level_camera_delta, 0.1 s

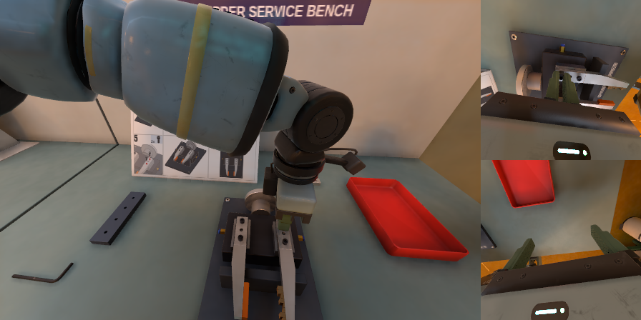R 458 188 116, 0 100 0, 100 0 0, 110. L 84 281 199, 1 100 0, -19 0 -98, 9. Base. Head 0 35. Camera 374, 0 57 82, 100 0 0

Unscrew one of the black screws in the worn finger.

R500500500 L500501500500504500510 B500500500
